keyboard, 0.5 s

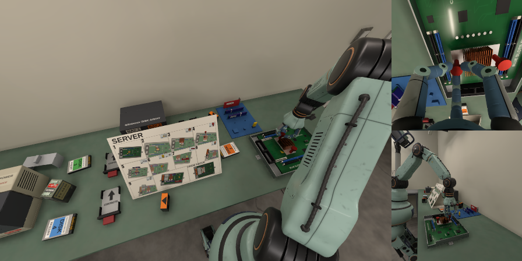R 466 625 463, 0 100 0, -37 0 -93, 19, tips 0 -18 146, 14 9 146, -16 8 147. Base. Camera 695, 0 79 61, 100 0 0

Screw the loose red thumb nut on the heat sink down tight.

> q25 z8 thumb 0 -15 3 index 18 8 7 middle -19 13 8
